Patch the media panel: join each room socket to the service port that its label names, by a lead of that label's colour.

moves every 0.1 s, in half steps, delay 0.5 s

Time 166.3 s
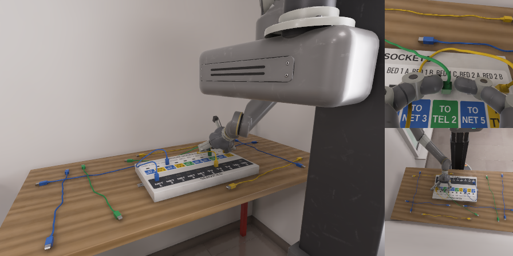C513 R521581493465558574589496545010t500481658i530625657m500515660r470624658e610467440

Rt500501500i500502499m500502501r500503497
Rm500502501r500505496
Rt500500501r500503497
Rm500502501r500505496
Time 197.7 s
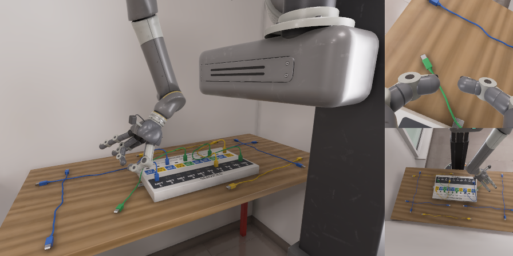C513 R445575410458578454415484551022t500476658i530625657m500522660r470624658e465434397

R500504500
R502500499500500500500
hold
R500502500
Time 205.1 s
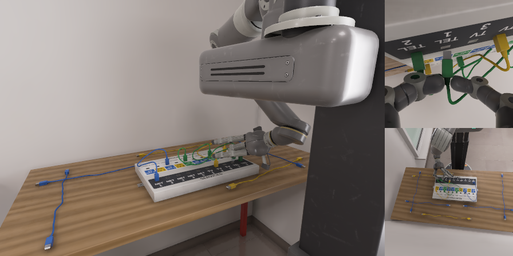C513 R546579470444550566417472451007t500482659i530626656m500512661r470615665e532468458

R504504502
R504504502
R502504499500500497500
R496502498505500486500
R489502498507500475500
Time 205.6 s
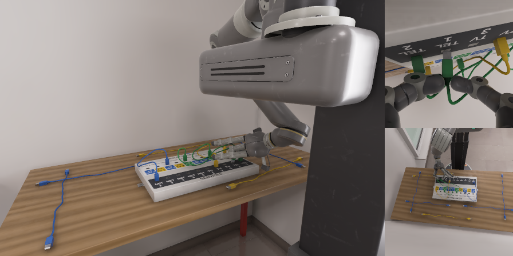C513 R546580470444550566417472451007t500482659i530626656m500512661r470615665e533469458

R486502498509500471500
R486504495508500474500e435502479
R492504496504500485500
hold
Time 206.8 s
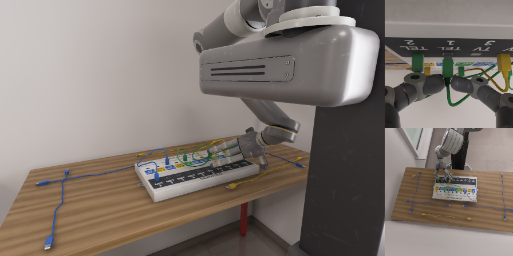C513 R544581469457557570413495450007t500482659i530626656m500512661r470615665e517469454

R495518506r500506495
R495520506500498503500
R496518508498498507500r500506495
R497518510494498509500r500506495
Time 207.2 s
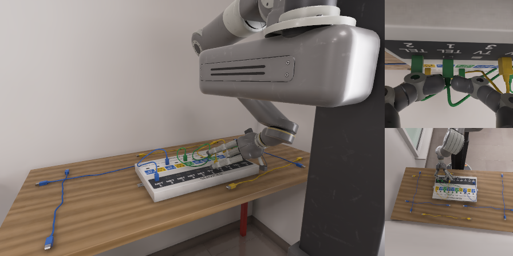C513 R544583469457557570413496451007t500483658i530626656m500513662r470615665e516469453

R496518508495498506500t500510494r500506495
R495520506498498501500r500506495
hold
hold
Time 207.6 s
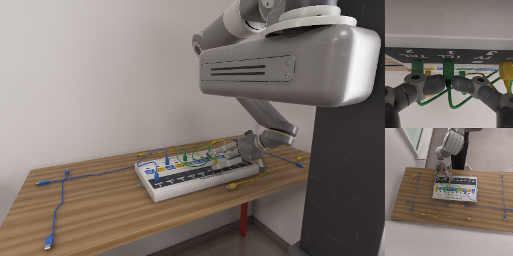C513 R544584470457557570413495451007t500483657i530626656m500514662r470618663e517471453

R495518506r500502498
R495518506498498504500e527502510
Re550492518
Re563486521
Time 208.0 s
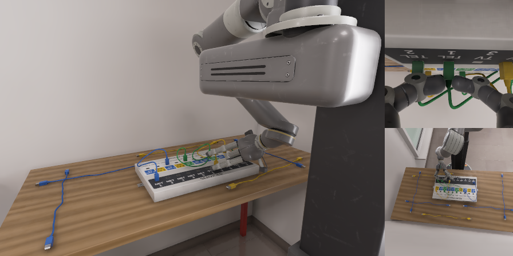C513 R544584470457557570413496451007t500483657i530626656m500514661r470624657e516471453

Re570484520
Re570486518
Re562490514
Re566492511
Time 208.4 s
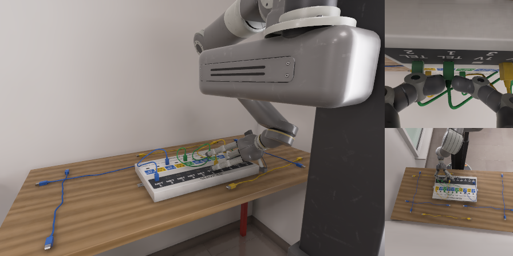C513 R544584470458557570413496451007t500483657i530626656m500514661r470626656e521468455

Re570492510
Re565492507
Re568494504
Rt500509495m500482490e571496502
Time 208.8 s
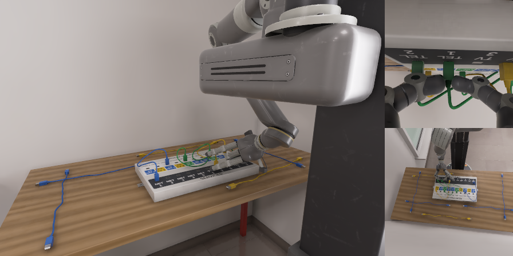C513 R544584470458557570413496451007t500483657i530626656m500514661r470626656e534462458

R498510504t500504498m500492496
R502504499t500499500m500501500
R502500499t500498500m500502500
R502498499t500497500m500504500
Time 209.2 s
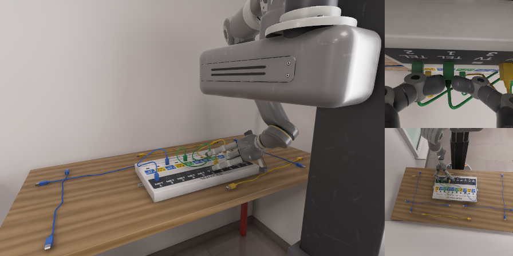C513 R544584470458557571413497451007t500483657i530626656m500514661r470626656e548458460

R499486496t500495500m500504500
R496470491497498502500t500494500m500508499
R481452481490484507500t500495501i500499501m500506499r500499501
R459442475485466516500t500497501m500504499
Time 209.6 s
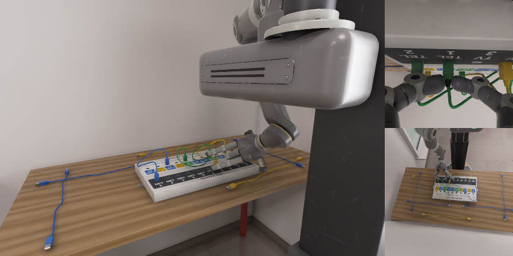C513 R544584469457557570413495451009t500482657i530626656m500515661r470626656e553456460

R441448471480452520500t500499501
R429462468474444519500
R421472467475438516500
R418478466476436511500m500499500
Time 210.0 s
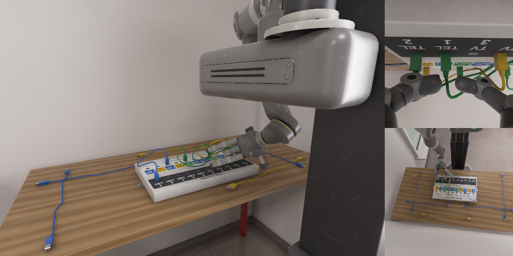C513 R541576466449559563418489444022t500477657i530626656m500522661r470626656e551449459

R419484465479436505500
R418488463481434501500
R414490461483432500500e401502471
R413490460486432498500e398504463
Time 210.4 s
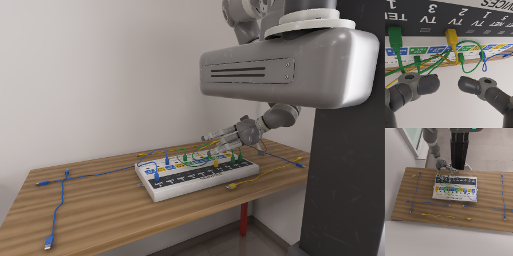C513 R525568458422558525450468420023t500476658i530625657m500522660r470625656e539440457

R412494458489434496500e399500455
R409494455494434495500e398502446
R409494451498434494500
R406496447501434494500
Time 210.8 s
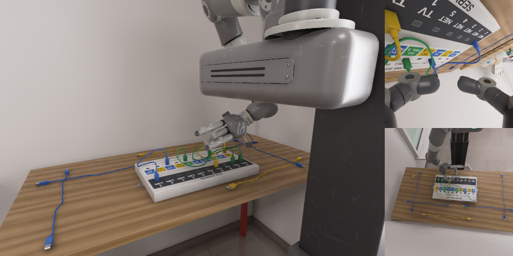C513 R507565449422557477494455411022t500476658i530625657m500521660r470625657e519438452

R401496444504434495500
R398498439509434496500
R394498431513436498500e406500393
R394500424516438501500
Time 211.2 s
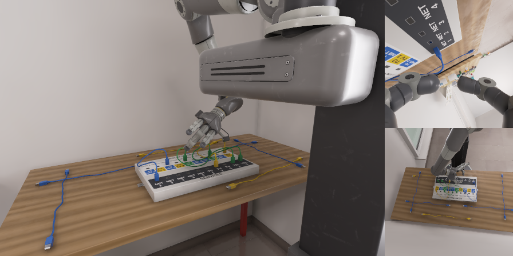C513 R491564439442559444531451418022t500476658i530625657m500521660r470625657e497438440

R395502421516440505500
R395502419519442509500
R398504416520444513500
R401508414520446517500e459498381
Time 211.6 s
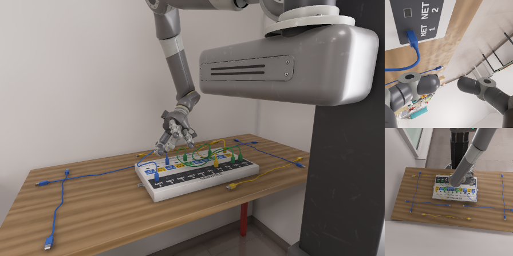C513 R469563426477564427566454440022t500476658i530625657m500521660r470625657e476438420

R405512411519450519500e468504382
R408514409517452520500
R412520408511454519500
R417528407505458516500
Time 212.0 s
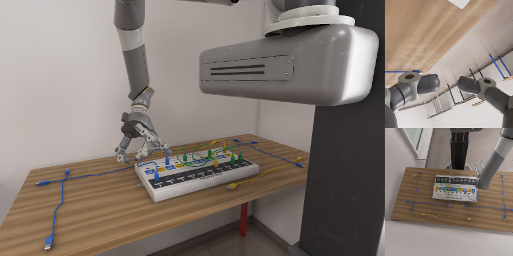C513 R447564408506573432589465470022t500476658i530625657m500521660r470625657e463437395

R423542410498458511500
R432556411494458509500
R450570430495462506500
R471574454495468504500
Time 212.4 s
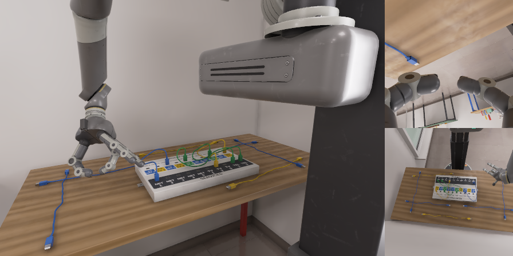C513 R424568386519583447598482507022t500476658i530625657m500521660r470625657e457439372

R489560478496478501500
R496538495497490502500
R500520500500496503500
hold
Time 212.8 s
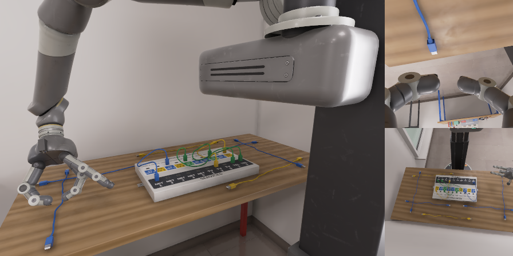C513 R411581368531582453592487538022t500476658i530625657m500521660r470625657e454456365

hold
hold
R498508504500498500500
R498518507500496500500
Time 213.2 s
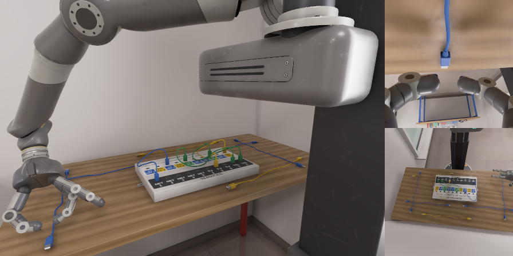C513 R410589367535582454588489546022t500476658i530625657m500521660r470625657e455468367

R498524507
R496524505500498500500
R500524503
R501522502
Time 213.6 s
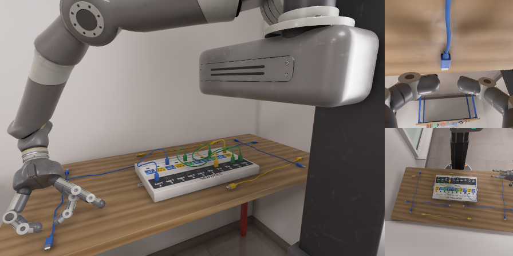C513 R410589367535582454588489546022t500476658i530625657m500521660r470625657e455469367

R500518500
R500516500
R500510500
R501504502
